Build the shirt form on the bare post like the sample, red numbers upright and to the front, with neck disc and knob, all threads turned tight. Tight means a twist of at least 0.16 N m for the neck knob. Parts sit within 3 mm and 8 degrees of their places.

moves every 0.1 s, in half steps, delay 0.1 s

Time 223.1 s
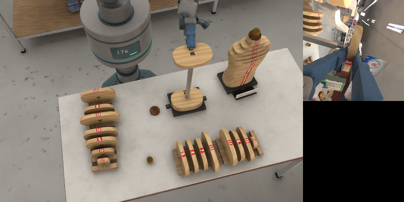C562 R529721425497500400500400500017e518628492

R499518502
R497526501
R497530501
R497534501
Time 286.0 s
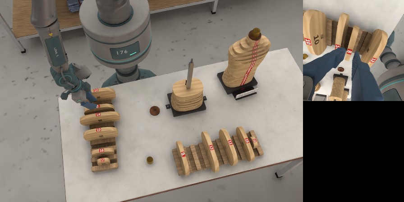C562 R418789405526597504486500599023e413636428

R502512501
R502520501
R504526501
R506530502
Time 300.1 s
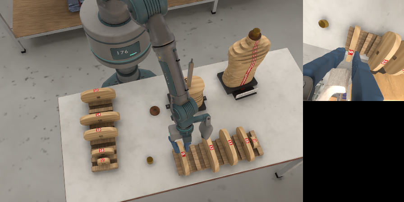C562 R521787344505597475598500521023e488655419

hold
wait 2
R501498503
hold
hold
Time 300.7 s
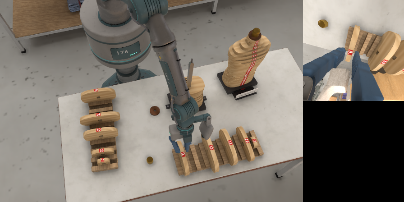C562 R522787344505597475598500521023e489655419

hold
R497500501
R497504501
R500510500
R501516498500498500500
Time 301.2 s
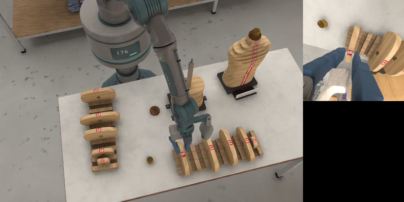C562 R522789344505597475598500521023e489656419

R501524498
R499530497
R499534497
R500534496
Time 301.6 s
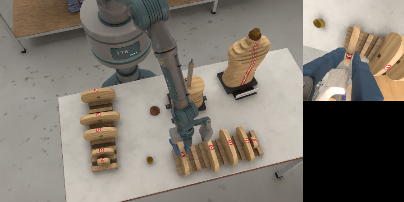C562 R522795343505597475598501522023e490662417

R501528498
R500518500
hold
hold
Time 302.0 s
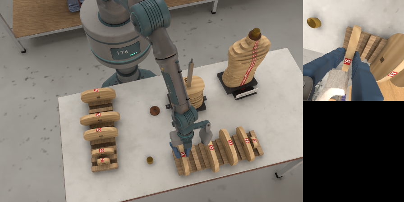C562 R522800342505597475598501522023e491666415

R497496501
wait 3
R497498501500500500477
hold
hold
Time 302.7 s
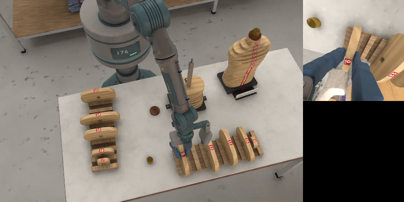C562 R522800342505597475598501522018e490666415

hold
hold
R497496501
hold
R496496500
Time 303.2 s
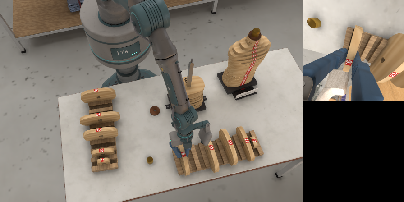C562 R522800342505597475598501522017e490666415

hold
hold
R499488502
R499472502
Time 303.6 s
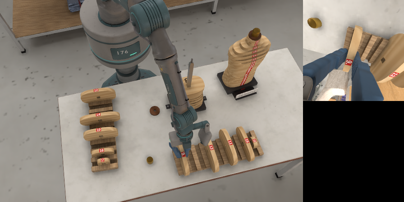C562 R522799342505597475598501522017e490665415

R499444502
R497414503
R499390504499502497500
R502380507498504493500
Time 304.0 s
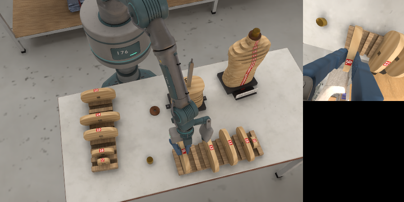C562 R522784342506596474598500521017e488654420

R508380518495510485500
R514380531491520473500
R522380549485532462500
R527384564481540456500
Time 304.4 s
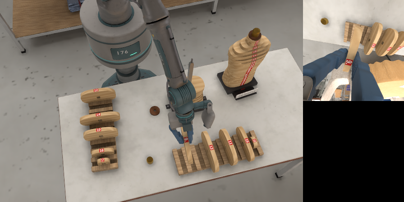C562 R525760348519592466598483508017e482633432

R528392577477544455500
R524400582475544458500
R522404586475544460500
R522406592472544461500
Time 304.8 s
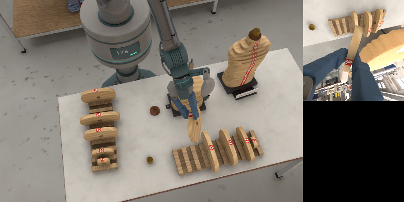C562 R531739365531576443587453484017e478616452

R520408602470546462500
R517414612469546464500
R513422615467546464500
R509432620466544461500
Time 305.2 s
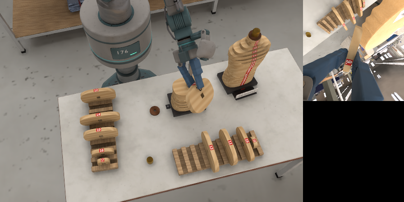C562 R535721387525552419563427473017e479607473

R506442623465544458500
R498460626464544456500
R489482622460544454500
R479510608458538454500
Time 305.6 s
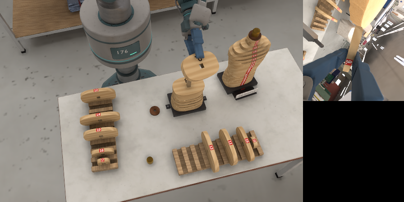C562 R534713413509524403528406479017e493610487

R475530587459530456500
R474536554468518466500
R480532529479510477500
R487518512
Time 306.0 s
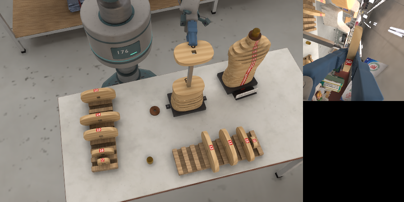C562 R529719426497501400502400499017e516626493

R496506505498502495500
hold
hold
hold
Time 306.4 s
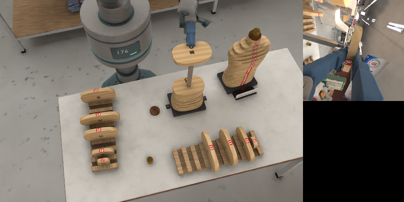C562 R529720427496500400500400500017e517627494

hold
R496500500
R496500499
hold
hold
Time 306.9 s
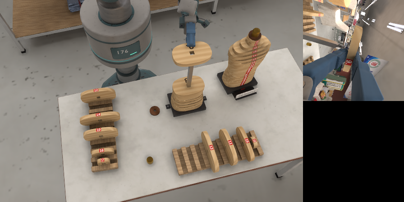C562 R529721426496500400500400500017e518627493

hold
R497498501
R497500501
R498504499
R498510499
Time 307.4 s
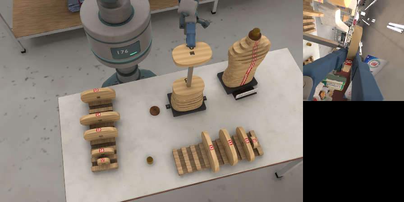C562 R529721426496500400500400500017e518628493

R498518499
R498524499
R497528501
R497532501
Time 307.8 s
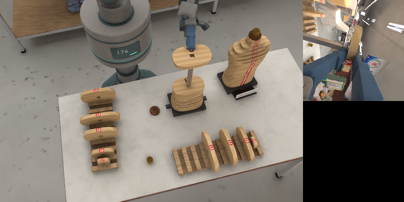C562 R529726426496500400500400500017e523633492

R497540501500498500500
R497552501
R497572501
R497590503
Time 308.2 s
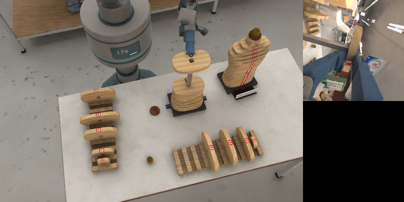C562 R529736426497500400500400500017e531644491

R497602501
R497604501
R497594501
R497576503
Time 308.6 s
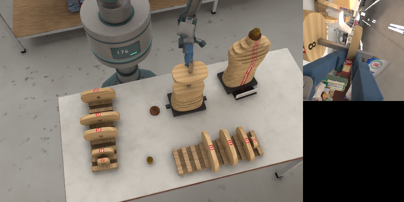C562 R529757426496499400500400501017e542666490

R497552503
R497532501
R497512501
hold
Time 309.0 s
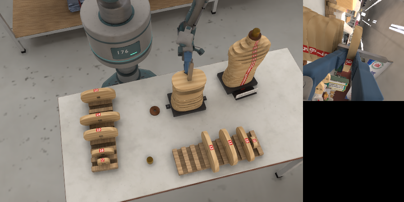C562 R529768426496500400500400500017e544675490

R497496501
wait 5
R497496501
hold
hold
R497496501500500500510
R497496501500500500506
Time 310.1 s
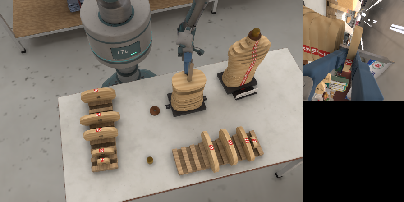C562 R529768426497500400500400500017e544674490

hold
hold
hold
hold
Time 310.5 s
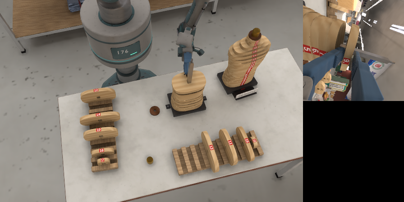C562 R529768426497500400500400500026e544674490

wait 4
R497494507
R498494516
R499492530
R504488545501500503500
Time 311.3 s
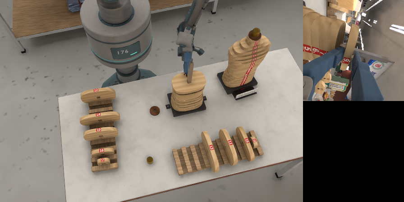C562 R529768427497500400500400500026e544674493

R515468538506498511500
R534436513517492522500
R548410480525486529500
R556394460527478534500
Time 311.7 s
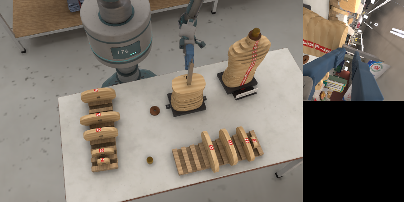C562 R535759432500508400511401492023e538655496

R558388450526470538500
R559384443523460539500
R553388437516450541500
R543396429509442542500
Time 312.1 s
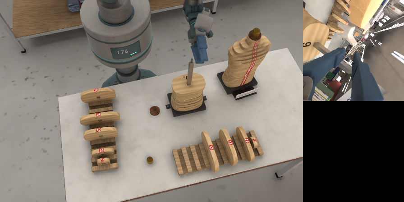C562 R547736421518528406540411481023e511623486

R527414425502438544500
R506436423497438546500
R480466426494438549500
R451494427495440552500
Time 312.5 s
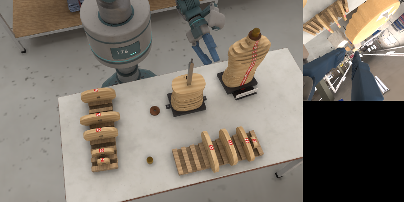C562 R551720405544539419571430505023e485608476

R424520430495444552500
R401542434497448552500
R384558444497454551500
R377566452501460548500
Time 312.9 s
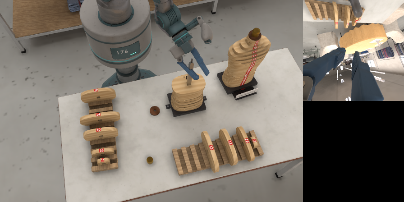C562 R535726390554556437584461538023e470607466

R377570463502464544500
R378570467502466539500
R375570473501466535500
R374572477503466531500
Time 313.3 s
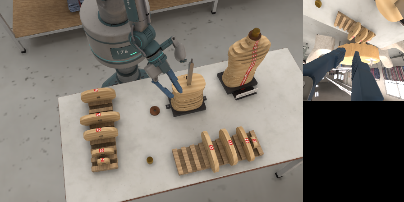C562 R509740382550572451579485559023e461611453

R375570479504466529500
R376570482504466527500
R375568486503464525500
R374568487504462523500
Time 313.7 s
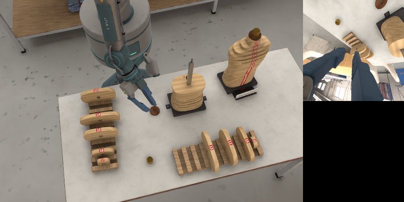C562 R483756377545582465563498577023e449618439

R375566490505458521500
R374566492503456520500
R374566494503452520500
R373564496504450523500
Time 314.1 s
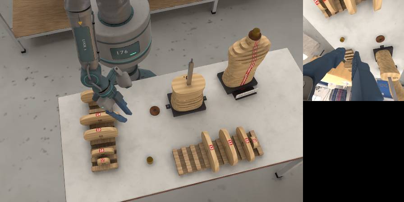C562 R456770375541589480537503593023e434629428

R375562496504446523500
R377560497506444524500
R395550500505452521500
R425532501504466517500
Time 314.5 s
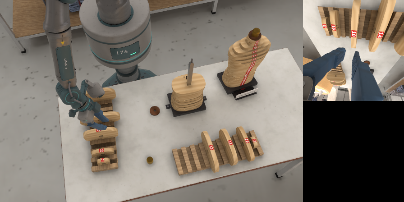C562 R429783374532595498499502600023e422641421

R461516502502478511500
R487504501502490507500
hold
hold
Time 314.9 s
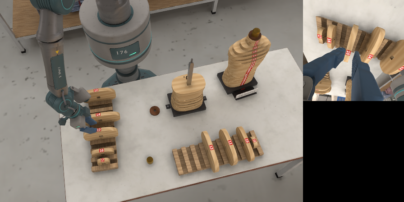C562 R421787374526596504486500599023e420643419

hold
hold
R504498501
R506498502
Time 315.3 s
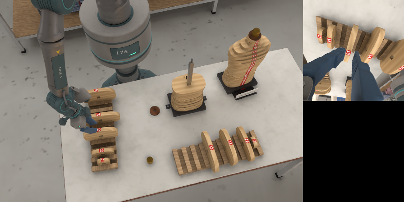C562 R421787374526597504486500599023e420643419

R507498503
hold
hold
hold
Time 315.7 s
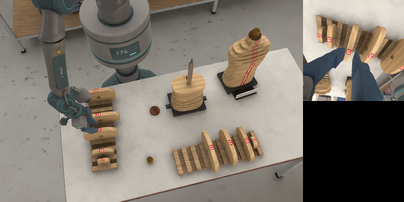C562 R422787374526597504486500599023e421643419

R502500501
R502504501
R504512500
R505518498
R507526498
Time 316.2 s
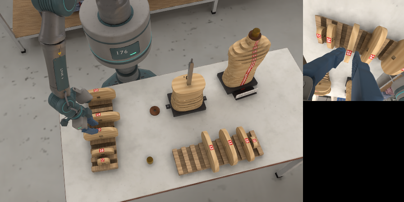C562 R423790373526597504486500599023e421645418

R506530500
R507536505
R505534504
R505528504
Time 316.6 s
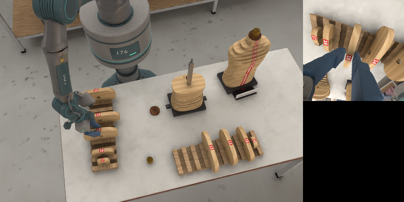C562 R424797374526597504486500599023e421651415

R504516501
R504508501
hold
hold
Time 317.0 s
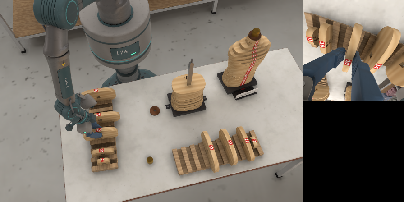C562 R424800373526597504486500599023e421653413

R499496502
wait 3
R499496502
hold
hold
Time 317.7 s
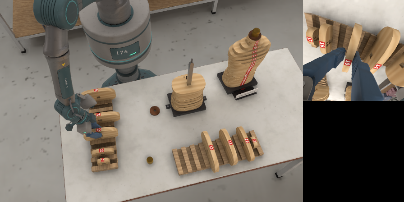C562 R424800373526597504486500599023e420653414

hold
R501498503500500500477
hold
hold
hold
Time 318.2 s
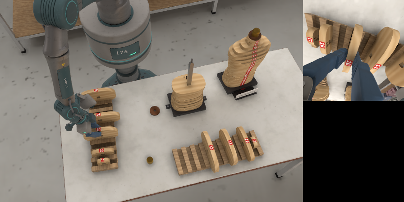C562 R424800373526597504486500599018e420653414

R501496503
hold
hold
R502496501
hold
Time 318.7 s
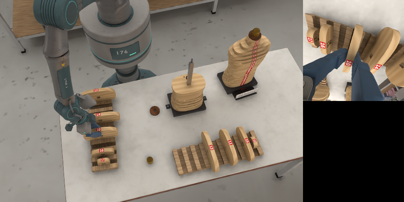C562 R424800373526597504486500599017e420653413

hold
R502488501
R501474503
R502448501
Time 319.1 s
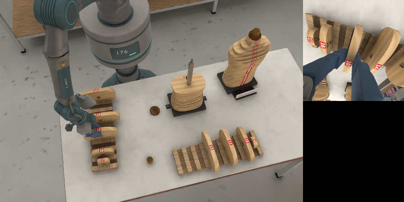C562 R424799373526597504486500599017e421652414

R504418501499502497500
R520398499498506495500
R542396497498514489500
R573404490500526478500
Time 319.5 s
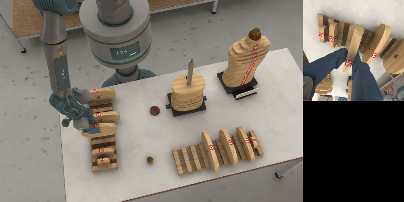C562 R426782373528596502489502599017e424638422

R600412485499534470500
R619418486498540461500
R629418488500542457500
R631416489501542453500
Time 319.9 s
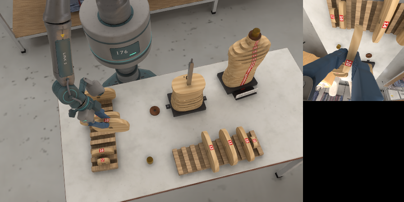C562 R447765370547588491514502599017e430629429

R630414491502542451500
R627412494502542451500
R627412498503540449500
R627412500504538450500
